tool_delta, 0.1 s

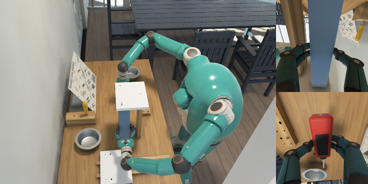R -69 1177 1260, -1 100 7, -100 -1 -4, 35, tips 0 -25 144, 12 27 146, -12 27 146. L -40 1112 874, -10 -1 99, -99 2 -10, 53, tips 0 34 145, 12 -35 146, -12 -36 146. Base. Camera 1283, 2 68 73, 100 -4 0

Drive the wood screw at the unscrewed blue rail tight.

R522518445499519510485t500537480i500468487m500468487 L501501499500500500485t500460484i500532490m500534488 B500500500
